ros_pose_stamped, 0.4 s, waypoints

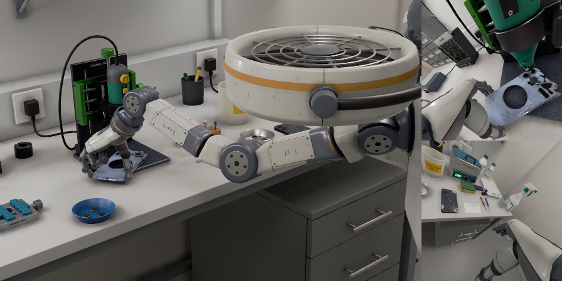R 434 86 163, 0 0 -100, 100 0 0, 96, tips 15 -12 123, 21 106 124, 4 106 125, -13 107 122, -28 104 102. L 273 750 22, 10 -2 -100, -19 -98 0, 75, tips 15 0 124, 24 -90 125, 7 -90 125, -10 -43 56, -22 -42 51. Camera -1162 350 691, 92 11 -37, 11 -99 -2
right_pose: {position: {x: 0.4343, y: 0.0860, z: 0.1631}, orientation: {x: -0.707, y: -0.707, z: 0.000, w: 0.000}}
right_gripper: {position: 0.0960}
right_thumb: {thumb_x: 0.0149, thumb_y: -0.0120, thumb_z: 0.1231}
right_index: {index_x: 0.0211, index_y: 0.1056, index_z: 0.1242}
right_middle: {middle_x: 0.0039, middle_y: 0.1063, middle_z: 0.1253}
right_ring: {ring_x: -0.0126, ring_y: 0.1067, ring_z: 0.1216}
right_little: {little_x: -0.0282, little_y: 0.1043, little_z: 0.1022}
left_pose: {position: {x: 0.2733, y: 0.7498, z: 0.0223}, orientation: {x: 0.994, y: -0.097, z: 0.049, w: 0.004}}
left_gripper: {position: 0.0751}
left_thumb: {thumb_x: 0.0154, thumb_y: -0.0003, thumb_z: 0.1242}
left_index: {index_x: 0.0243, index_y: -0.0905, index_z: 0.1255}
left_middle: {middle_x: 0.0067, middle_y: -0.0903, middle_z: 0.1253}
left_ring: {ring_x: -0.0103, ring_y: -0.0431, ring_z: 0.0558}
left_little: {little_x: -0.0221, little_y: -0.0420, little_z: 0.0508}

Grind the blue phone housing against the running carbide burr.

left_pose: {position: {x: 0.2800, y: 0.7549, z: 0.0220}, orientation: {x: 0.991, y: -0.121, z: 0.049, w: 0.006}}
left_gripper: {position: 0.0600}
left_thumb: {thumb_x: 0.0170, thumb_y: -0.0294, thumb_z: 0.1226}
left_index: {index_x: 0.0228, index_y: -0.0751, index_z: 0.1251}
left_middle: {middle_x: 0.0068, middle_y: -0.0781, middle_z: 0.1243}
left_ring: {ring_x: -0.0106, ring_y: -0.0425, ring_z: 0.0555}
left_little: {little_x: -0.0217, little_y: -0.0420, little_z: 0.0507}
